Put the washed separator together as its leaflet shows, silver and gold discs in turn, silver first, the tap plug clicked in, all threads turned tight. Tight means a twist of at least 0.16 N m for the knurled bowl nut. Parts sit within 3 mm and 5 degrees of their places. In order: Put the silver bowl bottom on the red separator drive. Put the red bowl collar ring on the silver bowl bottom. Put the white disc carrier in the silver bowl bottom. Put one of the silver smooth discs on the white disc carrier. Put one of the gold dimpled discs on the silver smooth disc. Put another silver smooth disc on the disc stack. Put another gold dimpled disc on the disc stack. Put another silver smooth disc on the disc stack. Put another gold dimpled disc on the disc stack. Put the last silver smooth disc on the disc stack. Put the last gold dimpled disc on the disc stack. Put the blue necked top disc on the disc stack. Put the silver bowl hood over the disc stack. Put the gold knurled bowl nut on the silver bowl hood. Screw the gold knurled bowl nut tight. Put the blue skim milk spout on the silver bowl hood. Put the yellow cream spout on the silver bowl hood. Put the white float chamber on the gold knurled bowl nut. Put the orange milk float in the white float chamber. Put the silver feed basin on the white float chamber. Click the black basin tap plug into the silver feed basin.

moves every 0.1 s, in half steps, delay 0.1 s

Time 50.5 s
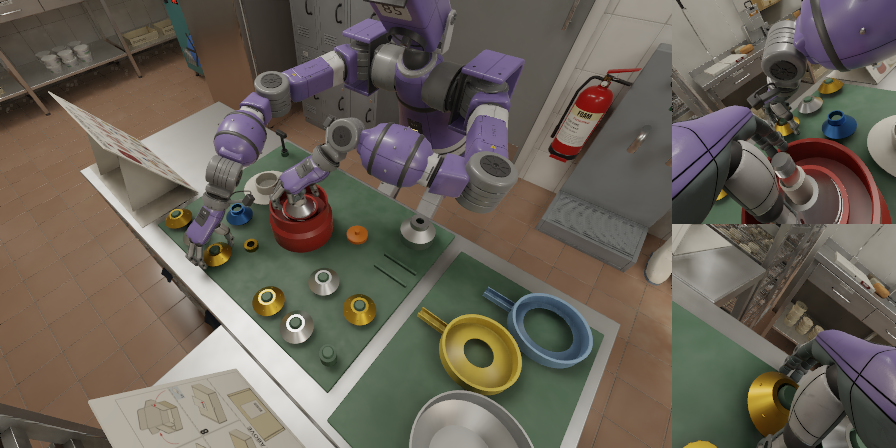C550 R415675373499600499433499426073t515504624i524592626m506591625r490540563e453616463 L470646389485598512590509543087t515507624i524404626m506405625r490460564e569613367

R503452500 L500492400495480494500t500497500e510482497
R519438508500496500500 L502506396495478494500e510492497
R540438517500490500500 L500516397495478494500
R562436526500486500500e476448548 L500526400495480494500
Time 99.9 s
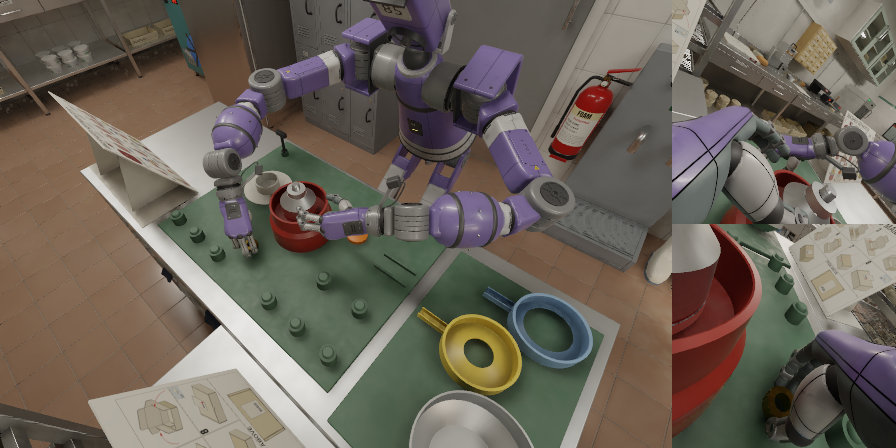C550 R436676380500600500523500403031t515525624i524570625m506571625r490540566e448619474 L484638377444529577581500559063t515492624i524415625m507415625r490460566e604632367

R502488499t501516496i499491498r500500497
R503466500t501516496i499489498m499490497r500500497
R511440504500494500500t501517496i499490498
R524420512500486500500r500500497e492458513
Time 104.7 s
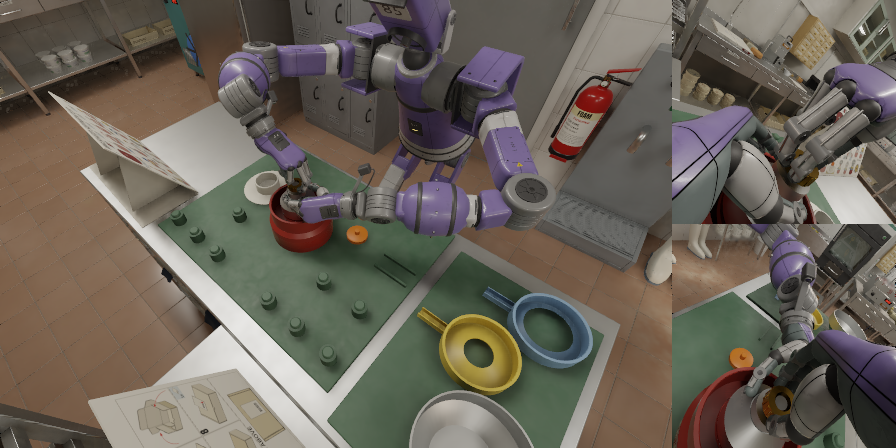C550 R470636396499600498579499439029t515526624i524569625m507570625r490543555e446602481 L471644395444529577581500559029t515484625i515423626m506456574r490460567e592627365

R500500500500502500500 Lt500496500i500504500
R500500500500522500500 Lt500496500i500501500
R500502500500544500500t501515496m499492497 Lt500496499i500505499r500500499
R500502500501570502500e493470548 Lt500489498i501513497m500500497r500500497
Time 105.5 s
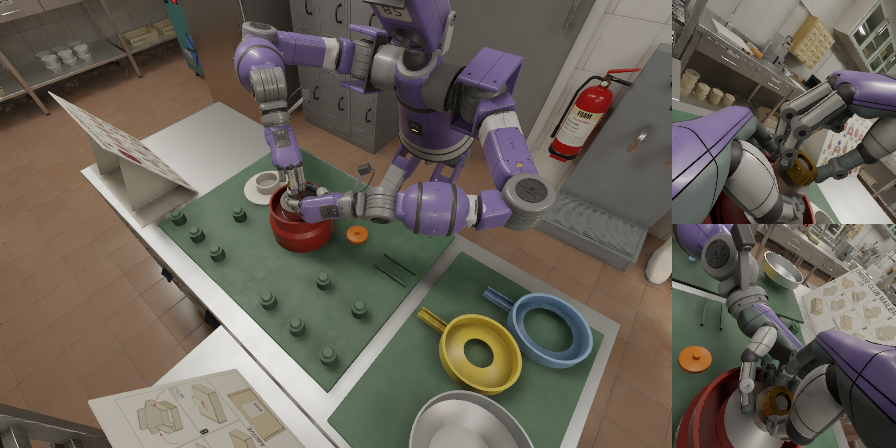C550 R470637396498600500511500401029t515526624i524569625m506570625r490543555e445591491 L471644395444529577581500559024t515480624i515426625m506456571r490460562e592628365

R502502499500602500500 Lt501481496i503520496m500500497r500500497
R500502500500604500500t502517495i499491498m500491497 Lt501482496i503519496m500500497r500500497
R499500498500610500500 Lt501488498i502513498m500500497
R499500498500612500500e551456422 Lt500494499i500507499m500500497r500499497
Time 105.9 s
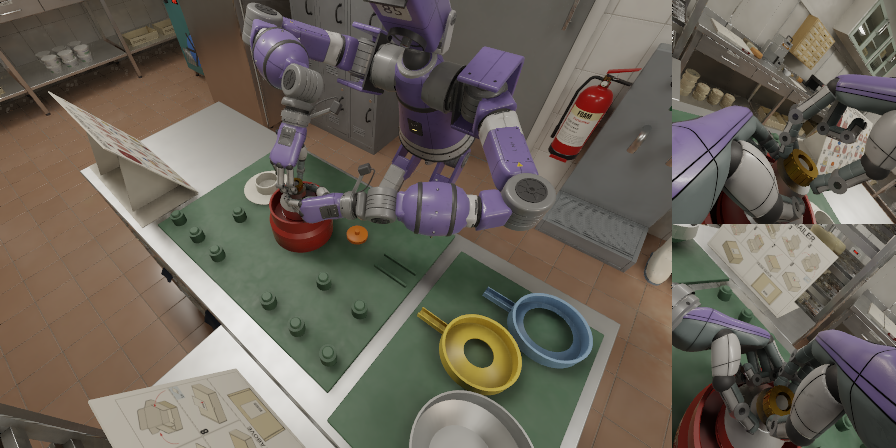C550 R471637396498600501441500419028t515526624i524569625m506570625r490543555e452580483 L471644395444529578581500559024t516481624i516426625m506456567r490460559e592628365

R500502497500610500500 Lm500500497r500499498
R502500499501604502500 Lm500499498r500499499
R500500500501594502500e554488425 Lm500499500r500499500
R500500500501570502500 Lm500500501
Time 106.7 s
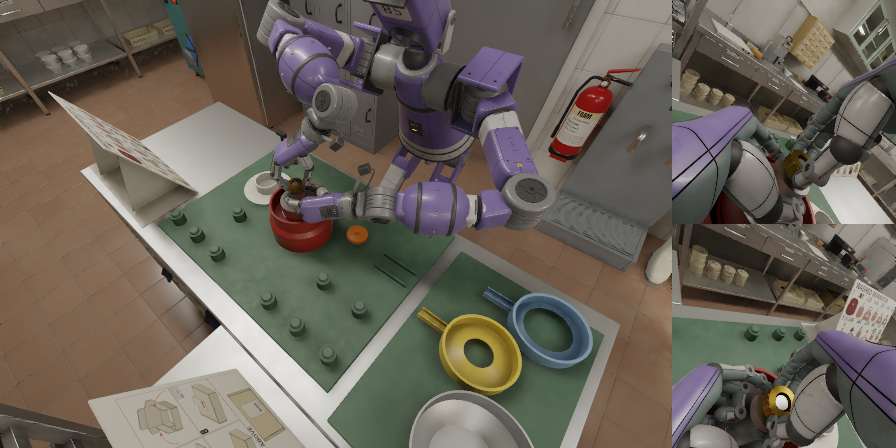C550 R471637396500600502400500495028t515526624i524569625m506570625r490543555e465575463 L471644395444529577581500559026t515482624i515426626m506456565r490458557e592627365

R500500500497482500500t501510498i499495499m500495498
R498498501494460499500t500501500i500499500m500499500
R497498502496426498500t499499500i500501500m500501500e456502565
R498498501499396498500t499499500i500502500m500502500
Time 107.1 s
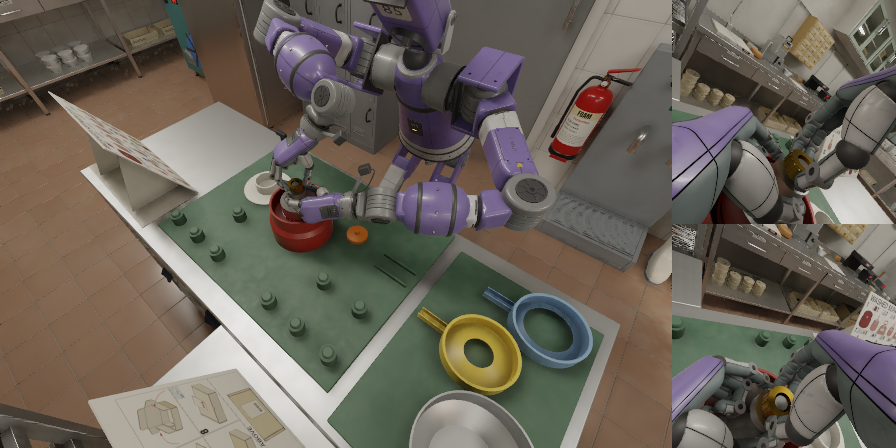C550 R471637396500600500405500468031t516524624i524570625m506570625r490543555e460576470 L471644395444529577581500559026t515482624i515426626m506456565r490458557e592627365

R501498502500380500500t499499500i500502500m500503500e438530594
R500500503499376498500t499498500i500502500m500503500
R498500501499382498500t500497500i500503500e454548575
R497500500499392498500i500502500
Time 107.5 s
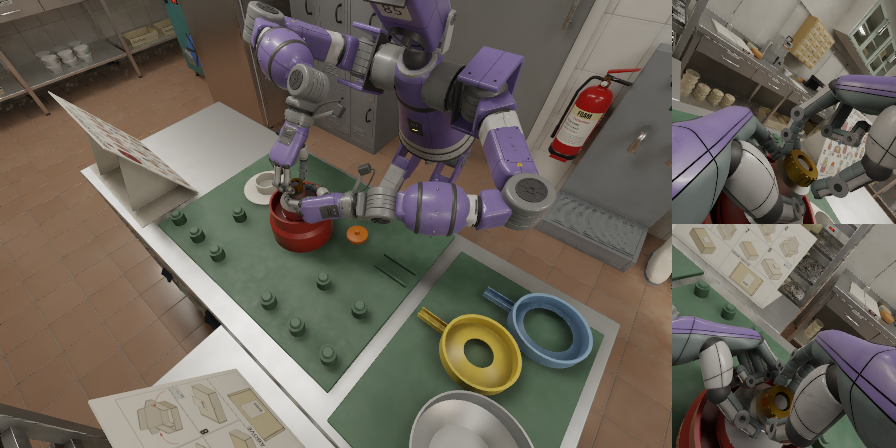C550 R470637396500600501460501408037t515522624i524573625m506573625r490543555e449583487 L471644395444529577581500559026t515482624i515426626m506456565r490458557e592627365

R500498497497398500500m500501500
R499500498499400498500t500498500i500501500r500498505
R499500498499400498500m500501500r500499505
R499500498499396498500r500499505
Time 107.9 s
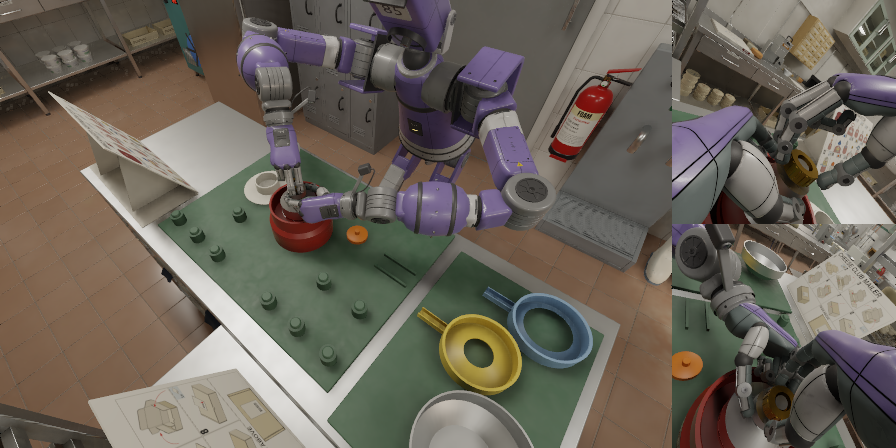C550 R470636396500600501530501405040t515520624i524574625m506574625r490541559e445594490 L471644395444529577581500559026t515482624i515426626m506456565r490458557e592627365

R499500498499392498500r500499506
R499500498500388500500t500499500
R499500498500382500500r500499504e534522399
R502500499500384500500
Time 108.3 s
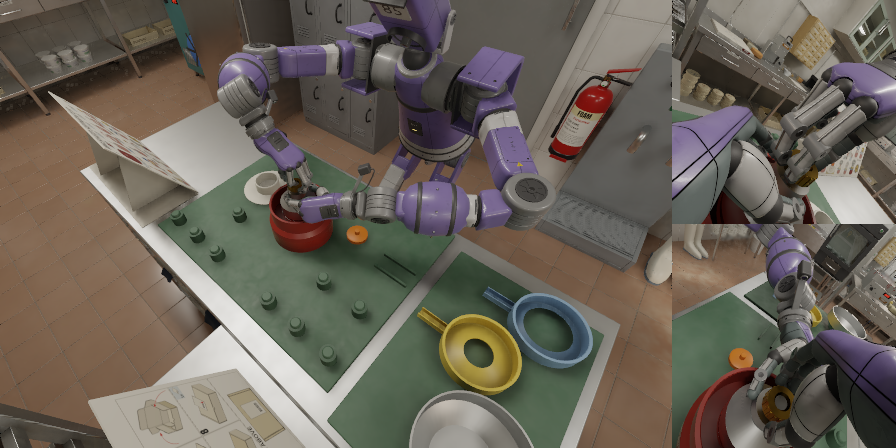C550 R470636396500600500590500456041t515519624i524575625m506575625r490540565e448603474 L471644395444529577581500559026t515482624i515426626m506456565r490458557e592627365

R502500499498400501500r500500501
R502500499500432500500
R500500500501468502500
hold
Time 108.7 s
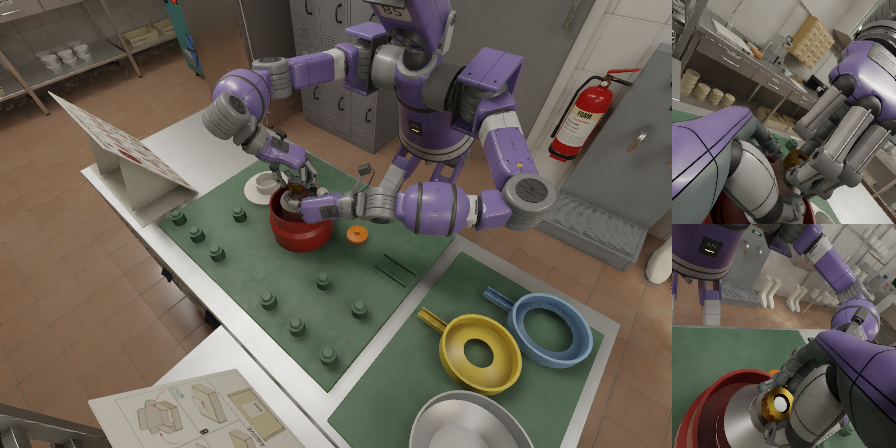C550 R470636396502600500600498505041t515519624i524575625m506575625r490540566e456604460 L471644395444529577581500559026t515482624i515426626m506456565r490458557e592627365

hold
R500500500500506503500t500501500i500499500
R499500498501508502500t500504500i500495500m500496500
hold
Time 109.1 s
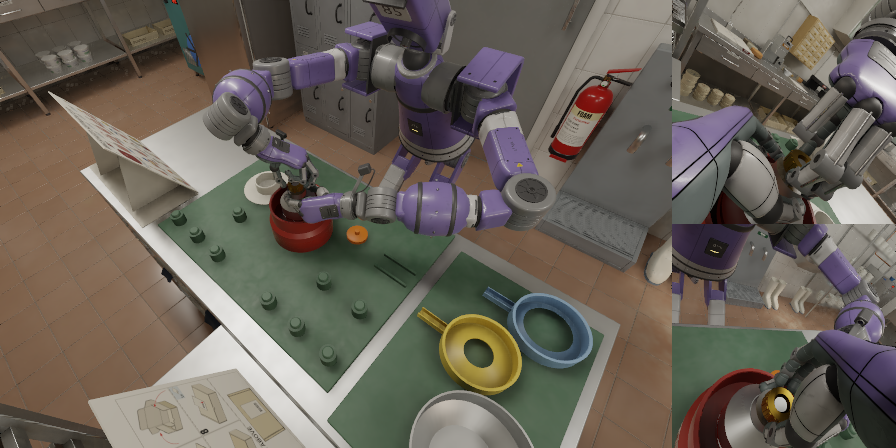C550 R470636396500600500600500503039t515520624i524573625m506574625r490540566e456604461 L471644395444529577581500559026t515482624i515426626m506456565r490458557e592627365

R500500500500508500500t500504500i500495500m500496500e494492509
R500500500498530501500t500503500m500496500
R498500501500558500500t500503500i499500500
R498502501500588500500i499498500m500499500
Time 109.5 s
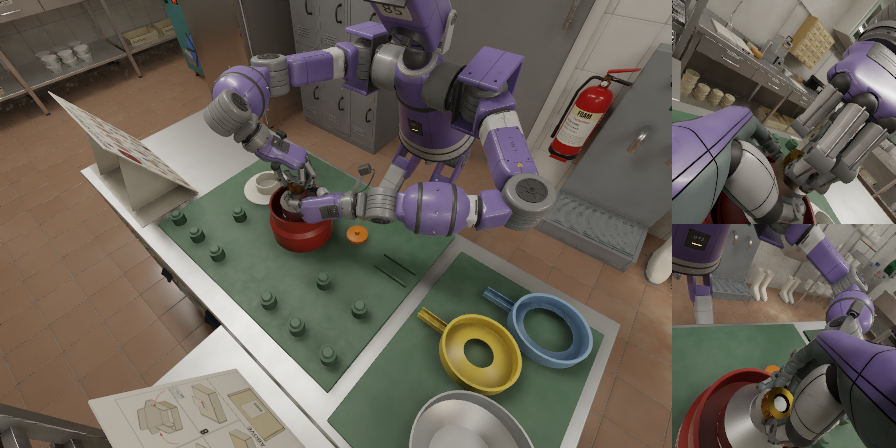C550 R470636396500600500598500481032t515523624i524570625m506570625r490540566e452603467 L471644395444529577581500559026t515482624i515426626m506456565r490458557e592627365

R498500501500606500500t501512497i499494498m500495498r500500497e454490599
R501500502500616500500t502519495i499489497m500491497
R501500502497616500500r500500497e479460588
R500498500497606500500t503518496i498488498m499490497r500500497e494442569
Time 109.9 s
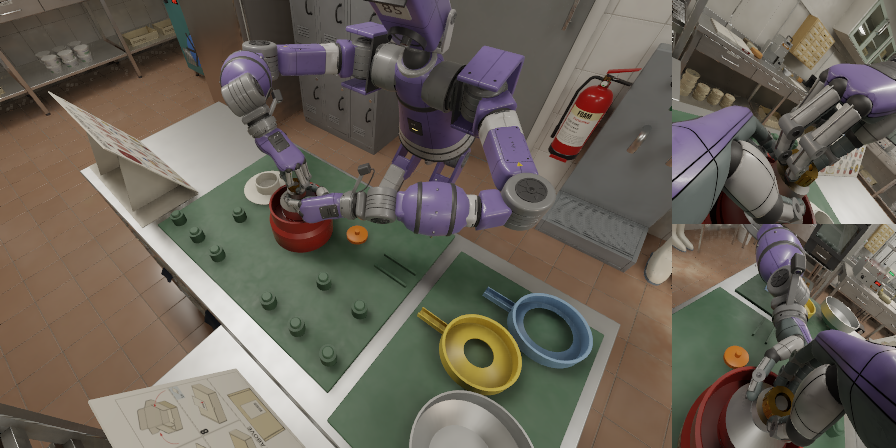C550 R470637396499600501557501418028t514526624i524569625m506569625r490540563e445599485 L471644395444529577581500559026t515482624i515426626m506456565r490458557e592628365

R500498500497602500500i498489498
R500500500499598498500t503517495r500500497 Lt499491499i501510498m500500499
R501500502499596498500t502514497i499491498m500493498r500501497 Lt499493499i501508498
R501500502500598500500t501511497i499493498m500495498e516470475
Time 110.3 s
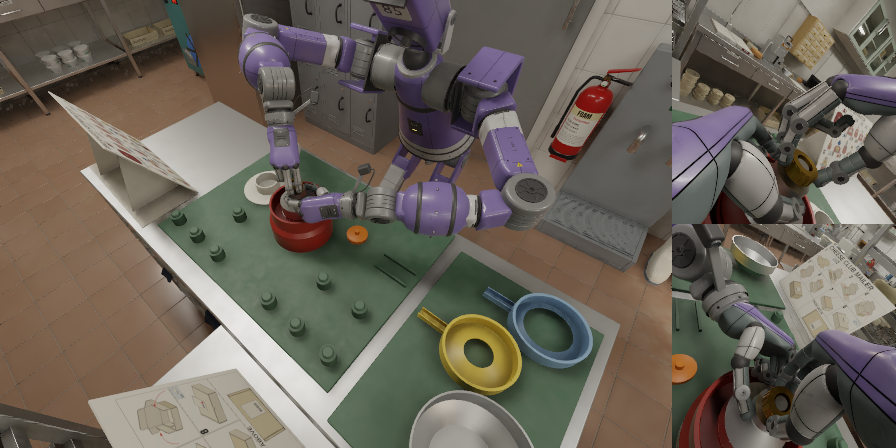C550 R470637396500600500490500400028t515526624i524568626m506569625r490540559e447587491 L471644395444529578581500559026t515482624i515426625m506456564r490458557e592628365

R502500499500608500500t501509498i499494499m501496499r500501497 Lt499490499i501510499r500499499
R500500497500616500500t501507499i499495499m500496499 Lt500487498i501513498m500499499
R500500497500620500500t501506499r500501498 Lt500485497i501516497
R502500499500620503500m500496499e558468407 Lt500487498i501513498
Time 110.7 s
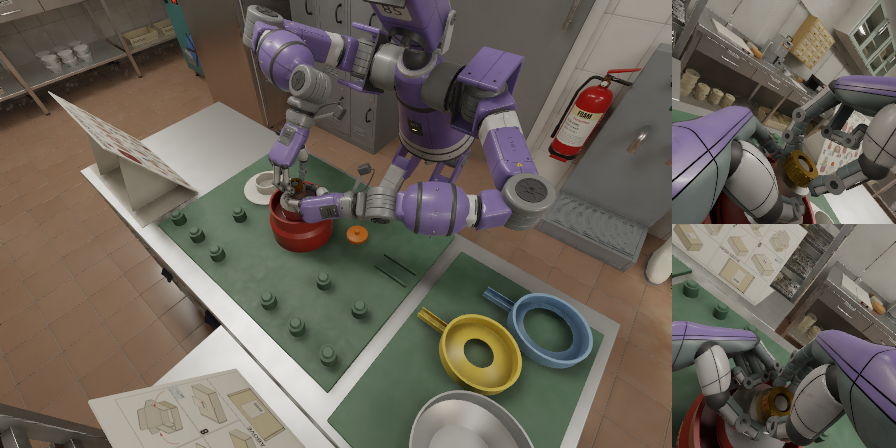C550 R470636396501600500422501438029t515524624i524569626m506569625r490542557e453581478 L471644395444529578581500559025t515481624i515427625m506455563r490457556e592627365

R500500500500606503500m500497499r500502499 Lt500491498i501510498m500500499
R500500500501586502500t501506499r500501500e552482433 Lt499493499i501508499
R500500500500552500500i499496499 Lt499494499i500507499m500500501
Lt499492499i500508499
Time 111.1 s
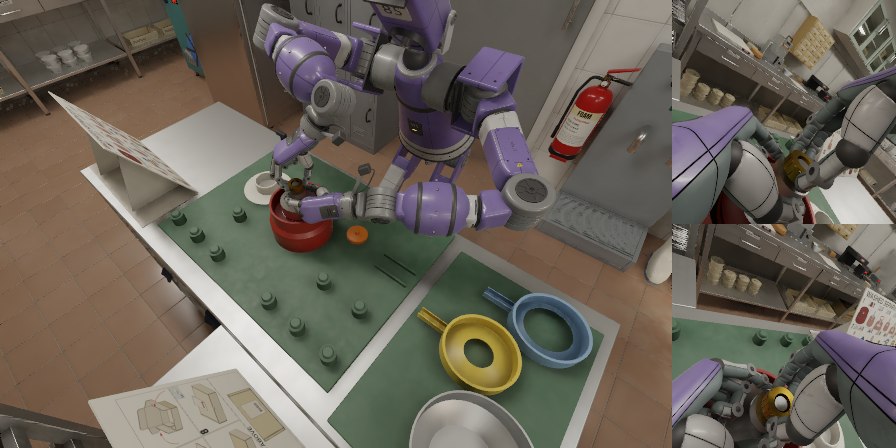C550 R471637396500600500400500494030t514524624i524568626m506569625r490543556e463577464 L471644395444529578581500559026t515482624i515426626m506455563r490457556e592627365

Lt500490499i501510498m500500501
Rr500499501 Lt500489499i501511498
R500500500500496500500t501505499i499497499m500498499r500500501 Lt500487498i501513497m500500499
R500500500500482500500t500502500i500499500m500499500r500501500e495492514 Lt500491499i501508499
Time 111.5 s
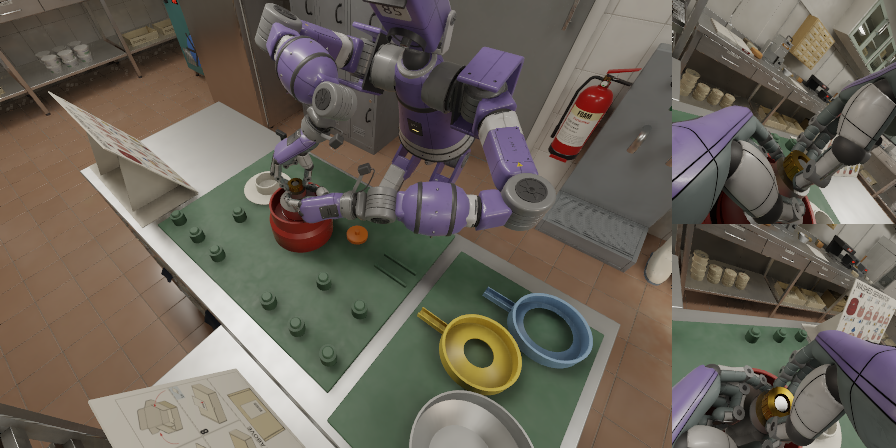C550 R471637396500600500400500494030t514524624i524568626m506569625r490543557e463577464 L471644395444529577581500559026t515482624i515427625m506455563r490457556e592627365

R500500500500462500500t500499500i500501500m500501500r500501499 Lt500494499i501506499m500501500
R498500501502428499500t500499500i500501500m500502500 Lt500492499i501507499r500500501
R500500500502396499500t499498500i500502500m500502500e444518582 Lt499494499i500506499m500500502r500501501
R500500503499380498500t499498500i500503500m500503500 Lm500500502r500501502
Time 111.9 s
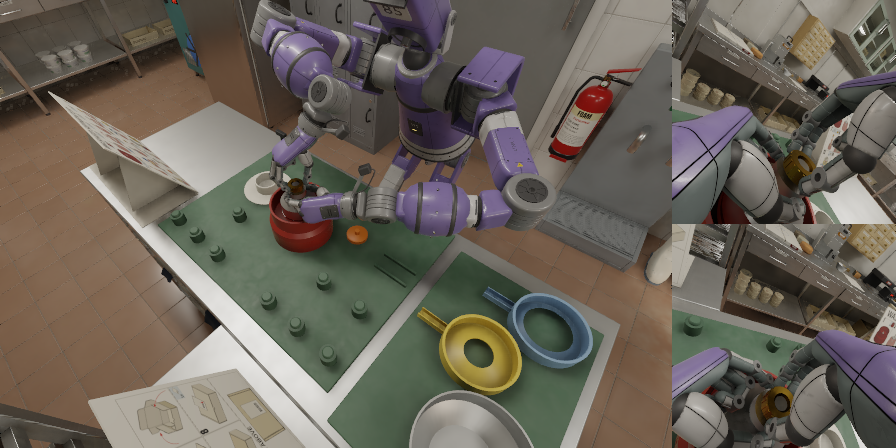C550 R470637396500600501414500449034t515522624i524570626m506571625r490544556e456578475 L471644395444529577581500559026t515482625i516426626m506456564r490457557e592627365

R500500503499378498500t500495500i500506500m500504500r500499502e444542592 Li500507499
R500500500499384498500t500496500i500504500r500498505 Lt499493499
R500500500499392498500m500502500r500497507
R499500498499396498500r500498507
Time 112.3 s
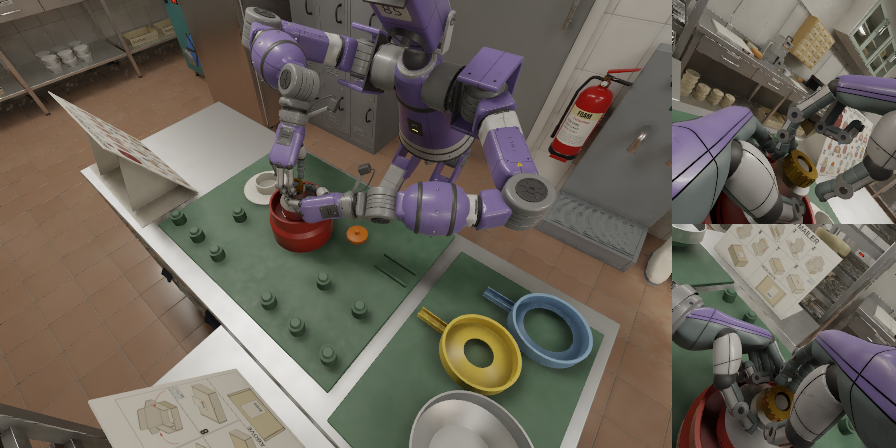C550 R471637396500600501480501402042t514518624i524575626m506575625r490541561e447588489 L471644395444529577581500559026t515482624i515426625m506456565r490458558e592627365

R497498500499400498500
R499500498499400498500t501500500r500500503 Lt500491499i501509499m500500499r500500499
R499500498499398498500 Lt500493499i501507499
R499502498500392500500
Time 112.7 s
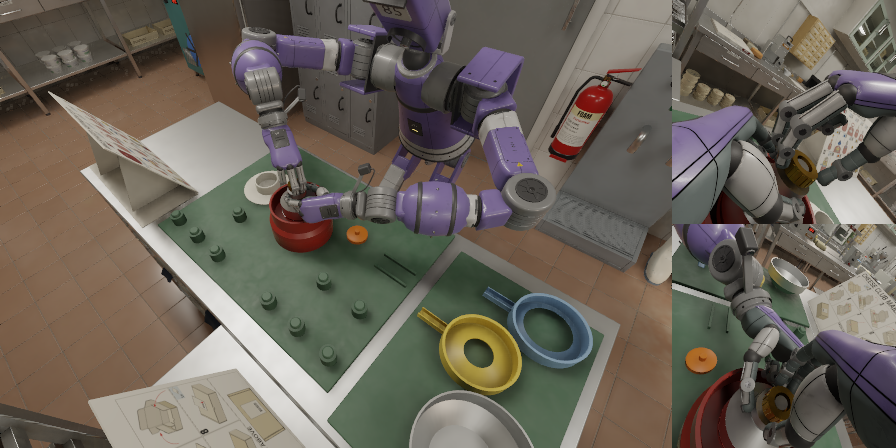C550 R470636396500600501549500413042t515518624i524575626m506575625r490540566e444599487 L471644395444529577581500559026t515482624i515426626m506456565r490458558e592627365

R499500498498386501500e520532423
R499500498500382500500 Lm500500501
R500500497500386500500 Lt499493499r500500501
R502502499500400500500
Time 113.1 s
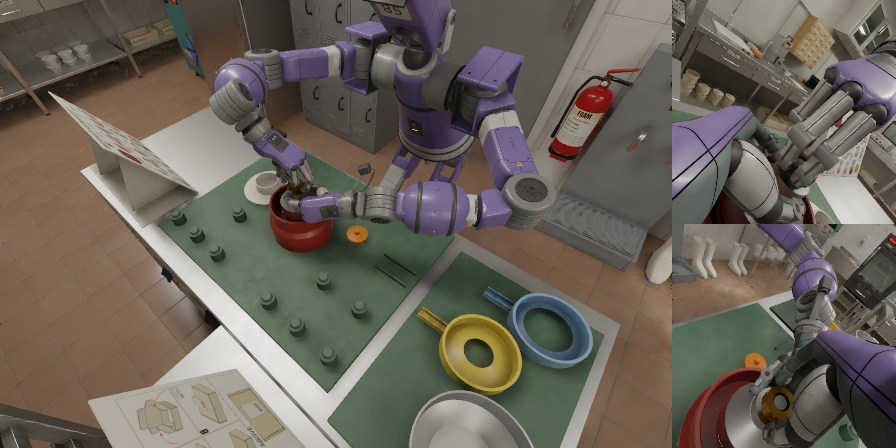C550 R470636396501600500597499476042t515518624i524575626m506575625r490540566e451604468 L471644395444529577581500559026t515482624i515426626m506456565r490458557e592627365

R503500500500436500500e540490440 Lt499492499
R500500500501472502500 Lt499491498i500509498m500500499r500500499
R498500501 Lt499492499i500508499
Lt499493499i500507499
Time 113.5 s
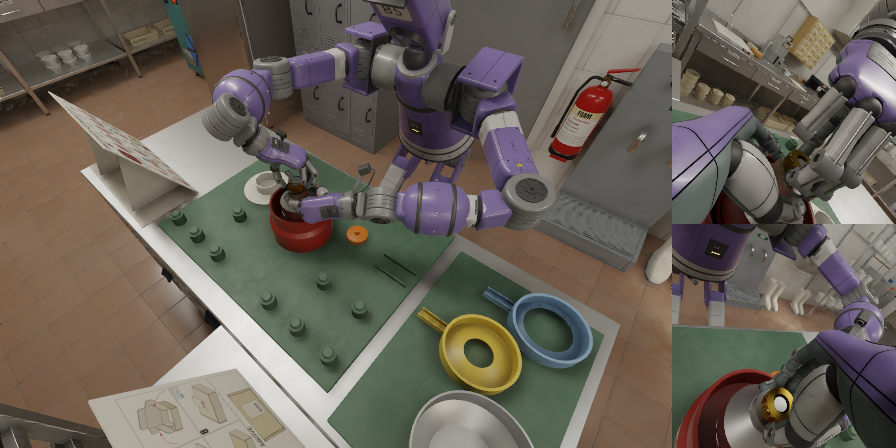C550 R470636396501600500600499505042t515518624i524575626m506575625r490540566e456603460 L471644395444529577581500559026t515482624i515426625m506456565r490458557e592627365

Rt500502500i500497500m500498500 Li501508499
R499500498500504503500t500505500i500494500m500495500
R499500498501506502500t500505500i500494500
R498500501500506500500t500505500i500495500m500495500 Li501507499
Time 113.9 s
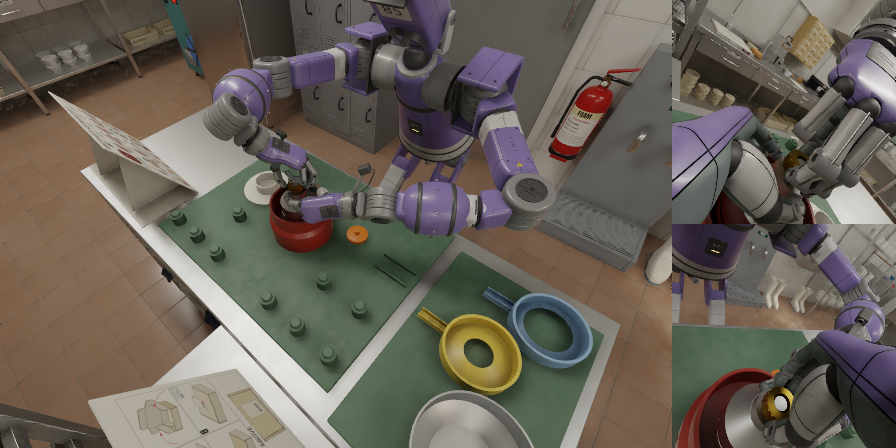C550 R470636396500600500600500503034t515522625i524570626m506571625r490540566e456603461 L471644395444529577581500559026t515482624i515426626m506456564r490458557e592627365

R500500500500506500500t500501500i499498500m500499500
R500500500500524500500t500506499i499496499m500498499r500500499 Lt500491499i501509499
R500500500500550500500t501512497i499493498m500495498r500500497 Lt500492499i501508499m500500499r500499499
R498500501500582500500t501514497i499492498m500494498 Lt499493499r500499500
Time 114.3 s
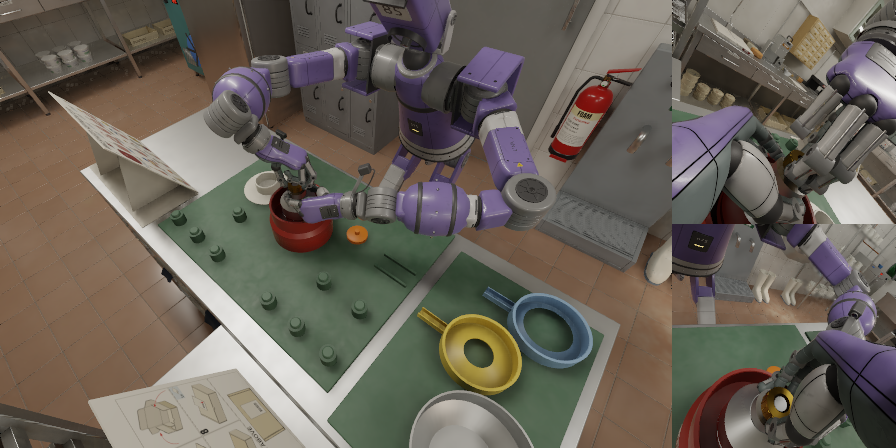C550 R470636395500600500599500485030t514524624i524569626m506569625r490540565e452604466 L471644395444529577581500559026t515481624i516426626m506456564r490458557e592627365

R498500501500604500500t502515497i499491498m500493498r500500497e453492600 Lm500500501
R500500503498616501500r500500497 Li500507498m500500501r500500501
R501500502497616500500t503513497e476464591
R500500500497610500500t502511498i499492499m500495499r500500497e491446572
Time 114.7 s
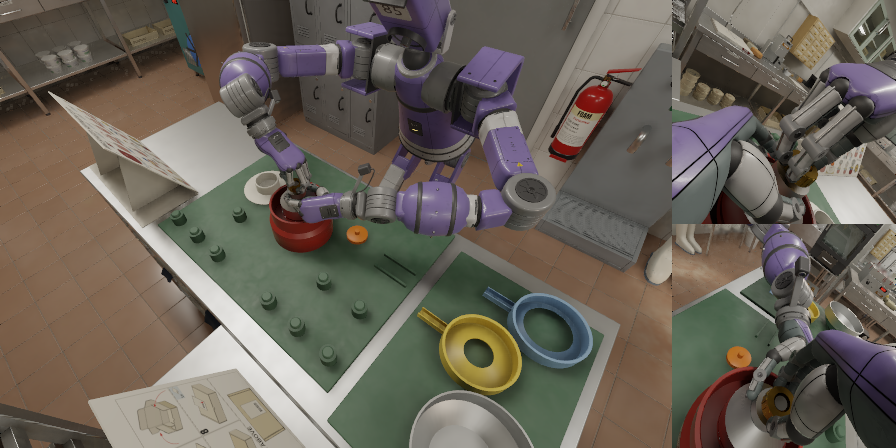C550 R470637396499600501560501420029t514525624i524569626m506569625r490540561e445600485 L471644395444529578581500559026t515481624i515426625m506456565r490457557e592628365

R500500500499604498500t503509498i499493499 Lt500491499i501510499
R501500502499600498500t502508498i499494498m500496499r500501497 Lt500487498i501514498r500500499
R501502502500600500500t502506499i499495499m500497499e518442501 Lt501485497i502516497m500500499
R500502500500600500500t502505499i499496499r500501499 Lt500486497i501514497m500499498
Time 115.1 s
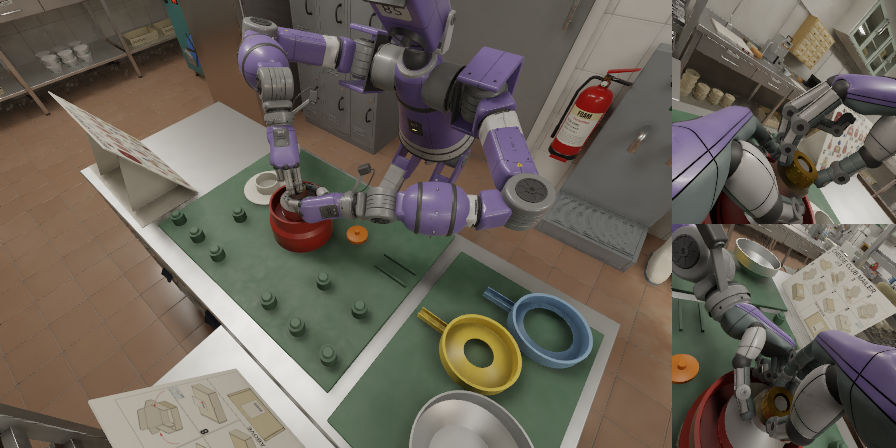C550 R470637396500600500492500400030t514524624i524569626m506569625r490541558e446588491 L471644395444529578581500559025t515481624i515427625m506456564r490457557e592628365

R502502499501606502500t502506499i499495499r500501500 Lt500490498i501510498r500500499
R502502499501614502500t502507499 Lt500493499i501507499
R500500500501620502500r500501499 Lm500500501
R499500498501620502500t503508498m500496499e558470407 Li500507499r500500501
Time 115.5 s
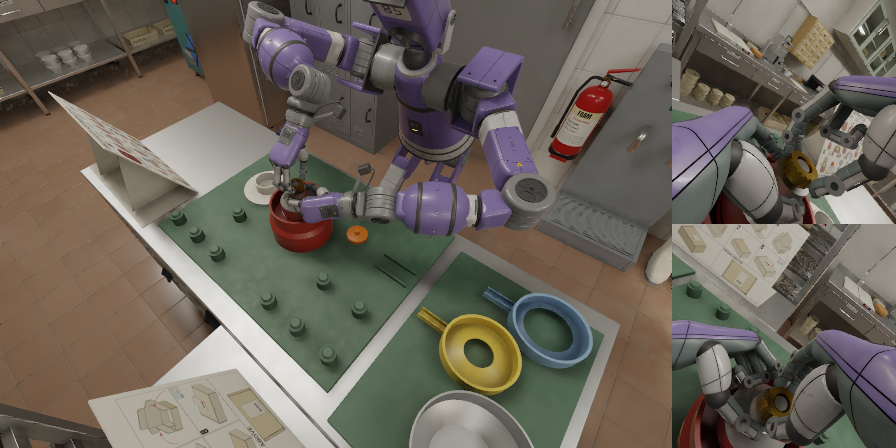C550 R471637396501600500423501436030t515524624i524569626m506569625r490542557e454579479 L471644395444529577581500559026t515482624i516427625m506455563r490457556e592627365

R499500498501608502500 Lt500490499i500509499
R502500499502590503500e554488425 Lt500488498i501511498
R501500502501556502500t502510498i499494499 Lt500492499i501508498m500500499r500500499
R500500500501524502500t502512498i499493499m499495499 Lt500493499
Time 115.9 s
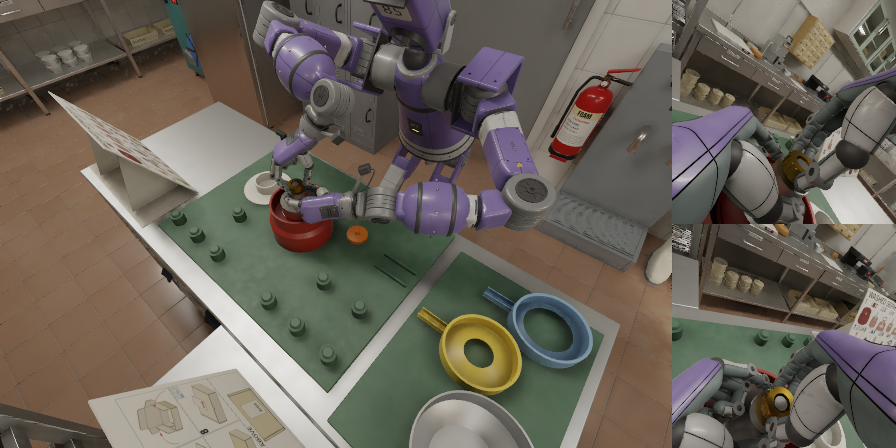C550 R471637396500600499400500493030t515524624i524568626m506568625r490543557e464576465 L471644395444529578581500559026t515481624i515426625m506455564r490457557e592627365

R500500500r500500499 Li501507499m500501500r500501500
Ri499493498 Lt500490499i501510499r500500501
Rt502507499i499495499m500498500 Lt500487498i501513498
R500500500t502505499i499496499r500500501 Lt500485498i501516497r500499500
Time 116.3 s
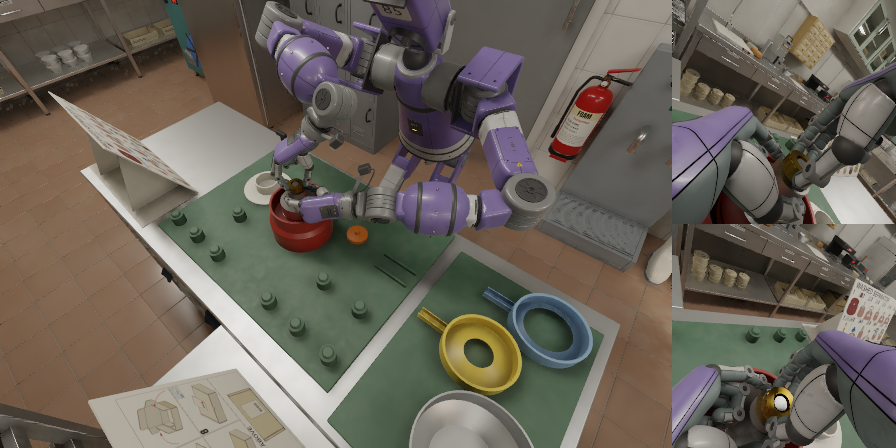C550 R471637396500600500400500495030t515524624i524568626m506568625r490543556e464576464 L471644395444529577581500559025t515481624i516426626m506456564r490457557e592627365

R500500500500492500500t501503500i500498500m500499500r500500501 Lt500490498i501510498m500499499r500499499
R500500500500476500500t500501500i500499500m500499500r499500500 Lt500493499i501508499r500500499
R500500500502448499500t499500500i500501500m500501500r500500499 Li501507499m500499500
R498502501502414499500t499499500i500501500m500502500e453510568 Lm500500501r500501501
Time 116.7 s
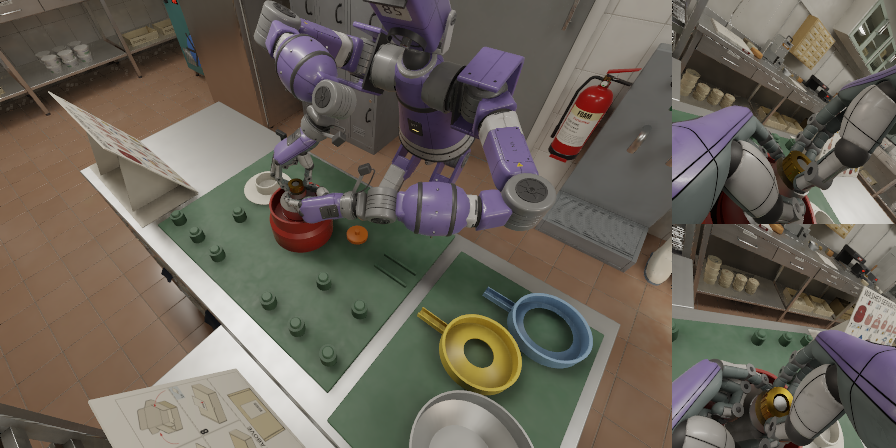C550 R471637396500600500403500477031t516523625i524570626m506569626r489543556e461577468 L471644395444529577581500559026t515482624i516426626m506455563r490457556e592627365

R498502501499388498500t499498500i500502500m500503500 Lt499493499m500501502
R500500503499378498500t500497500i500503500m500503500e441534594 Li500507499
R498500501500378500500t500495500i500506500m500505500r500499504
R500498500499386498500t500497500r500499505
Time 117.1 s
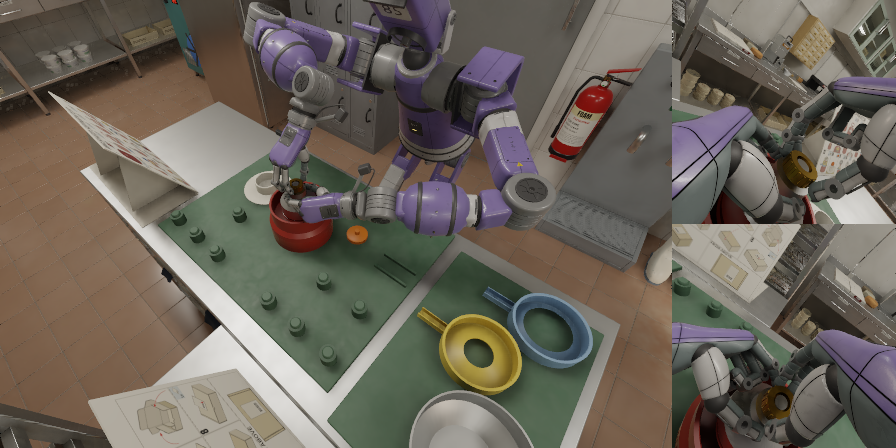C550 R471637396500600501450501413038t515520625i524573626m506573626r490542556e450583485 L471644395444529577581500559026t515482624i515426626m506456565r490458557e592627365

R500500500499392498500i500502500r500499506e469552546
R497500500499398498500i500500499r500499506
R497500500499400498500r500499505
R498500497499400498500m501500500 Li501506499m500500501r500500501
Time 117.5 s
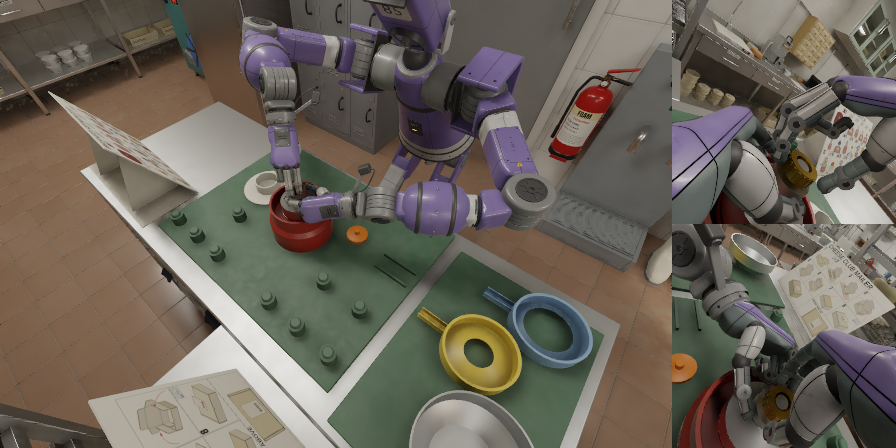C550 R470637396500600501521501402042t515518625i524575625m506575626r490541564e445594490 L471644395444529577581500559026t515482624i515426626m506456565r490458557e592627365

R499500498499394498500
R499502498500390500500r500500501
R499502498500386500500 Lt500493499i500507499
R500502497500380500500e542514393 Lt500491499i501510499m500500499
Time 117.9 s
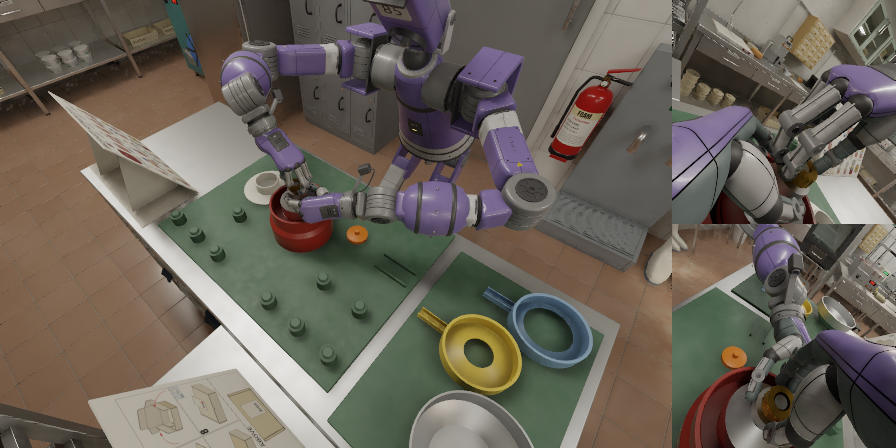C550 R470637396500600500584500446043t515518625i524575625m507575626r490540566e447604477 L471644395444529577581500559026t515482624i515426625m506456566r490458558e592627365

R502500499500392500500 Lt500492499i501508499r500500499
R502498499501412502500
R500500500501450502500 Lt499493499i500506499
R500500500
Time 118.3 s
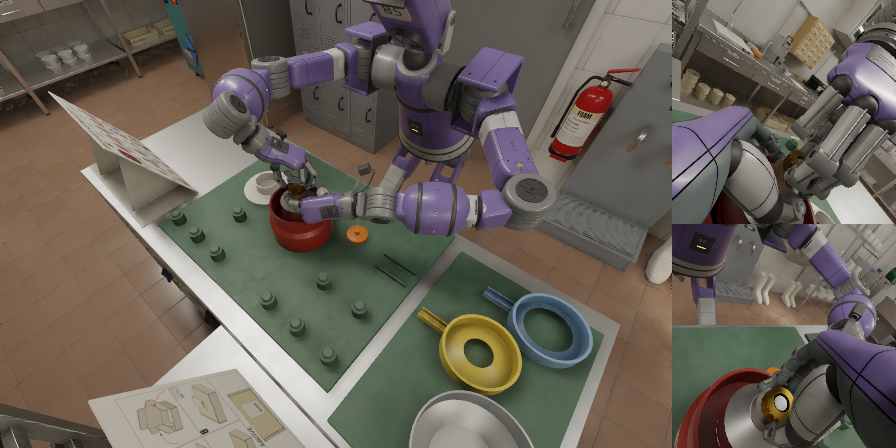C550 R470637395501600500600499504043t515518625i524575625m507575626r490540566e456604460 L471644395444529577581500559026t515482624i516426626m506456565r490458557e592627365

Lr500500501
Lm500500501
Rt500505499i500497500m500495499 Lt500494499
R500500500501504502500t500506499i500495500m500494499
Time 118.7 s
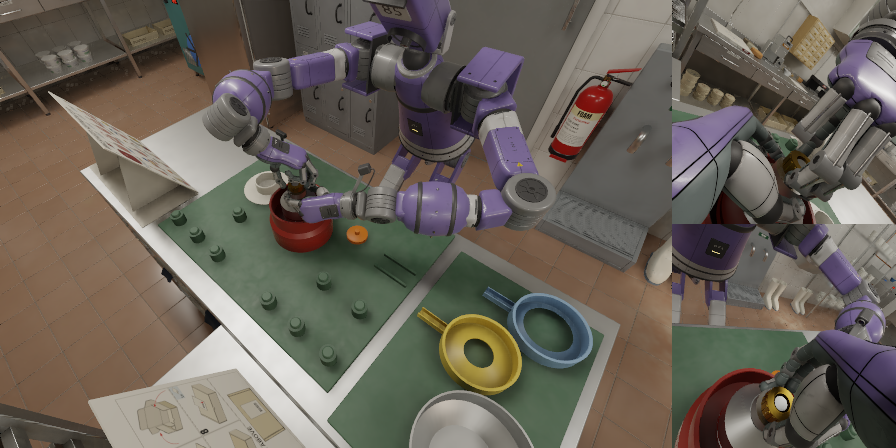C550 R470637396501600500600499505041t515519624i524575625m507574626r490540566e456604460 L471644395444529577581500559026t515482624i515426626m506456565r490458558e592627365

R498500501500508500500t500505500m500494500
Rt500503500i500496500 Lt500493499
R500500500500510500500t501500500i499500500m499500500
R500502500501534502500t501508498i499497499m500496498r500500498e478498531
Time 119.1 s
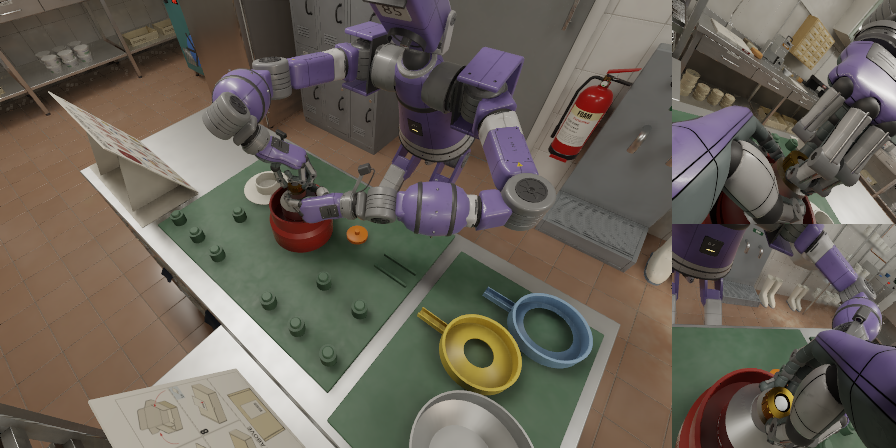C550 R470636396500600500600500500033t515523624i524570625m506570626r490540566e455604462 L471644395444529577581500559026t515482624i515426626m506456566r490458558e592627365

R500502500500564500500t502516496i499493498m500493497r500500497
R498500501498592501500t502520495i499491498m500491497e451492592
R498500501498610501500t502519495i499491498m499490497r500500497
R500500503500618500500r500500497 Lt500492499i501508498m500500499
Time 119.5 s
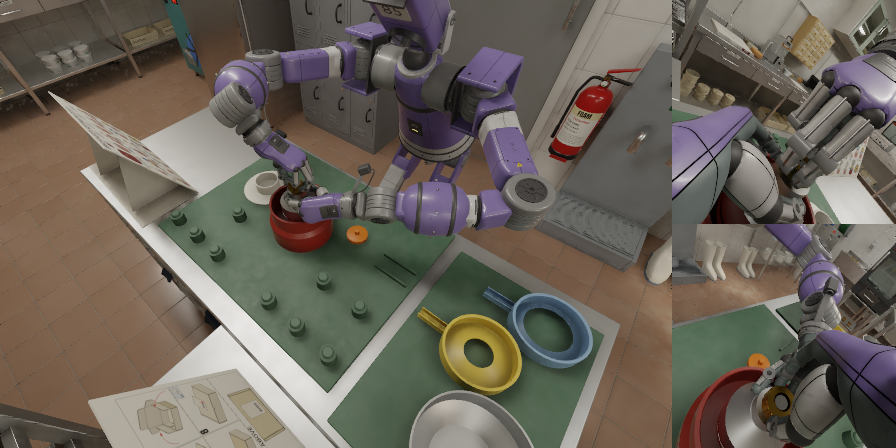C550 R470637396499600501583501444029t515526624i524569625m506570625r490541563e447602478 L471644395444529577581500559026t515482624i515426626m506456566r490458558e592628365

R500500500499614498500t502519495i499489498m499488497e482460583 Lt500490499i501510498r500500499
R500500500497608500500r500500497e497440562 Lt500493500i501507499
R501500502497602500500t503518495i499490498m500489497 Lt500490498i501511498m500500499
R501500502499600498500t502517496i499492498m500491497r500501497 Lt500489498r500499499
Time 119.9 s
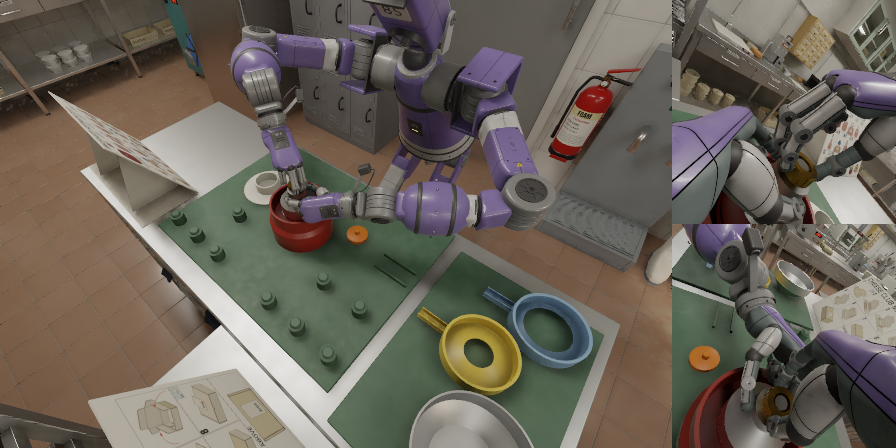C550 R470637396499600500519500402028t514525624i524568625m505568625r490541559e445592491 L471644395444529578581500559025t515481625i516426625m506456565r490458557e592627365

R500502500499598498500t502514496i499493498m500493497 Lt499492499i500508499m500499499
R502502499500602500500t502512498i499494499m500493498r500501498e516476465 Lt500492499i501509499
R502500499501610502500t502510498i499495499m500494498r500501498 Lt500490498i501511498
R500500497500616500500r500501499 Lt500492499i501508499
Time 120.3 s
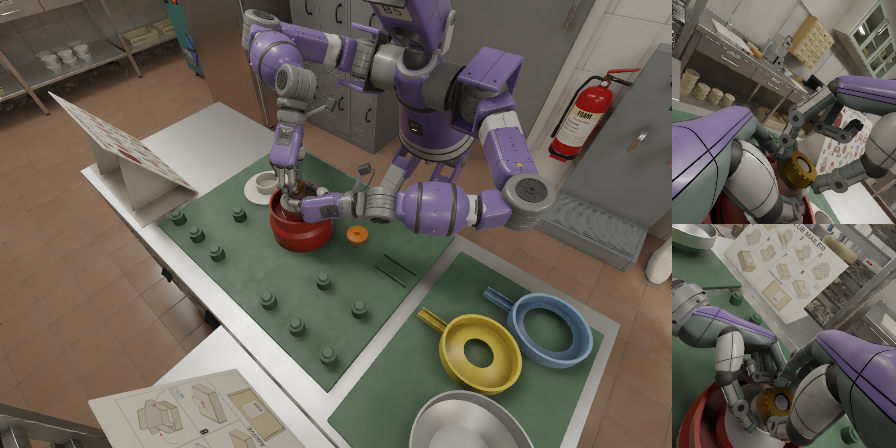C550 R470637396500600500450500414029t514525624i524568625m506569625r490542556e449586485 L471644395444529577581500559026t515482624i516426626m506455564r490457556e592628365

R502500499500622500500t503510498i499496499r500501499e553460410 Lt499493499
R500500500501616502500t503509498m501495498 Li500507499r500501500
R500500500501602502500e557476420 Lt500493499m500501501r500501501
R502500499501580502500t502509498e550482437
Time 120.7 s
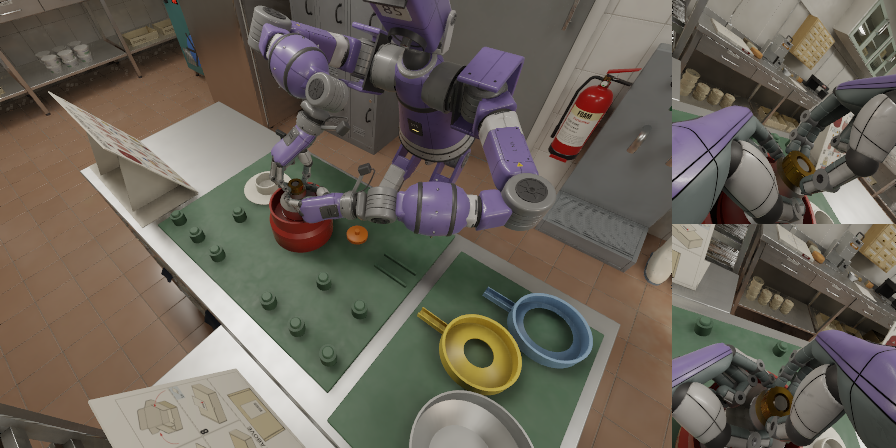C550 R470637396500600499403500476029t515524624i524568625m506568625r490543555e459579468 L471644395444529578581500559026t515482624i515426626m506455564r490457557e592627365

R502500499501542502500t502511498
Rt502512498i499495499
R498500501502502499500t502512497m499494498
hold
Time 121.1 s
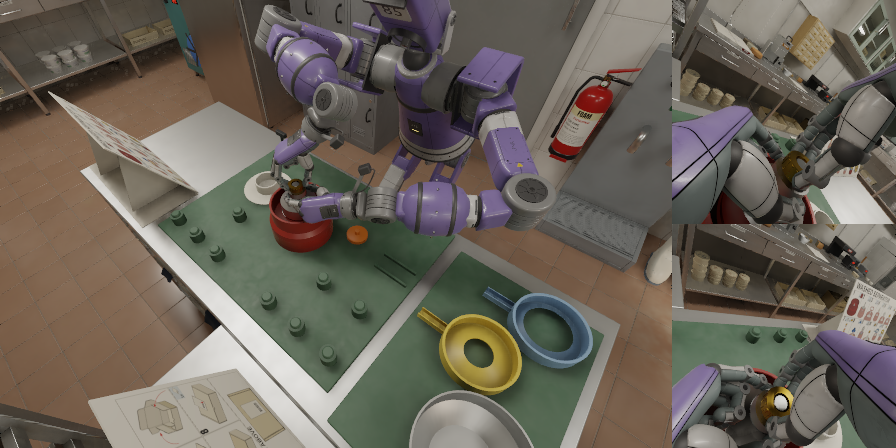C550 R471637396500600500400500495029t515525624i524568625m506569625r490543555e463578464 L471644395444529577581500559026t515482624i515426626m506456564r490458557e592627365

Rt502511498
R500500500500494500500t501507499i499497499m500497499
R500500500500478500500t500501500i500499500m500499500
R500500500500452500500t500499500i500501500m501501500
